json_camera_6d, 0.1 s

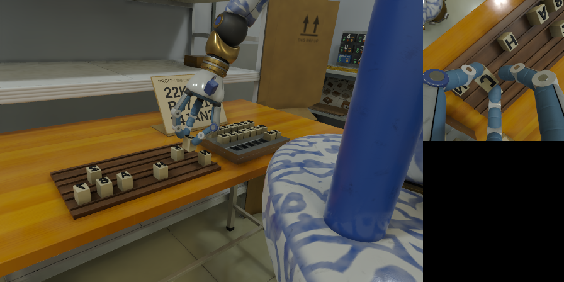R -55 -13 625, -38 92 12, -85 -40 34, 24, tips 0 -23 146, 14 8 143, -17 12 146. Base. Camera 315, 5 -93 -37
{"arm": {"position": [-0.055, -0.013, 0.625], "rotation": [-0.354, -0.029, -0.935, -0.853, -0.400, 0.336], "gripper": 0.024, "thumb": [0.000, -0.023, 0.146], "index": [0.014, 0.008, 0.143], "middle": [-0.017, 0.012, 0.146]}, "base": [0.000, 0.000, 0.000]}

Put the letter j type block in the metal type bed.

{"arm": {"position": [-0.012, -0.024, 0.656], "rotation": [-0.353, -0.032, -0.935, -0.854, -0.397, 0.336], "gripper": 0.009, "thumb": [0.000, -0.018, 0.144], "index": [0.013, 0.007, 0.143], "middle": [-0.014, 0.006, 0.144]}, "base": [0.000, 0.000, 0.000]}
